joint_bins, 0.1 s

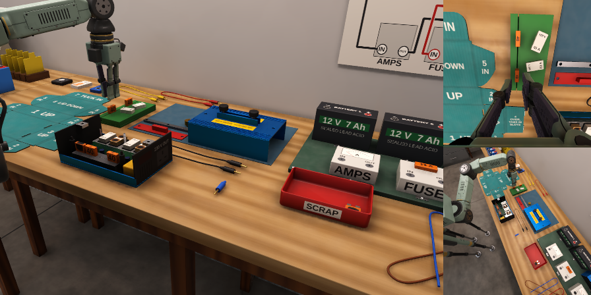R joints -66 107 82 85 74 99 -23, 742 201 888, 0 0 -100, 3 -100 0, 20. Torso joints 542. Base. Camera 9 -541 1209, 80 39 -45, 45 -89 3

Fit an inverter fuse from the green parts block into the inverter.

128 126 129 130 130 126 130 43 128 128 128 128
